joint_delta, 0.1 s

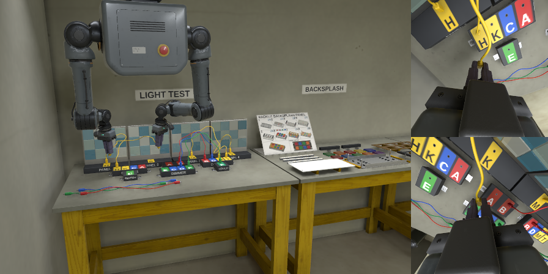R joints 4 9 -12 90 -56 -75 29, 441 -142 168, 17 10 -98, 64 -77 3, 12. L joints 5 1 -6 85 -45 -81 5, 449 140 155, 9 -9 -99, -72 -69 0, 12. Torso joints 751. Base. Camera -1308 265 595, 91 -37 -21, -38 -93 -2

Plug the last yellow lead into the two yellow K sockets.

R504550446500637618497488 L465531443544599606558488 B500500500
